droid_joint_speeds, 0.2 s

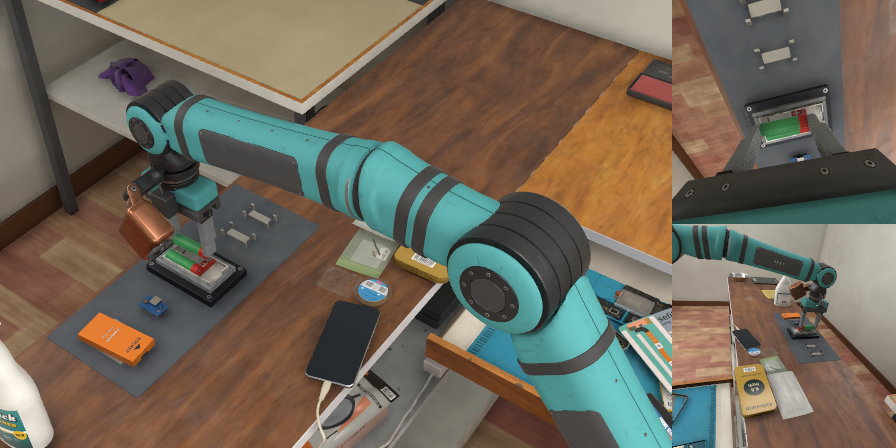R joints -29 33 68 0 82 -93, 853 435 821, -5 -3 -100, -85 -52 6, 64. Camera -148 598 1772, 68 -27 -68, -38 -92 -1

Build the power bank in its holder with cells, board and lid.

[0.00, 0.01, 0.01, 0.00, -0.01, 0.00, 0.55]
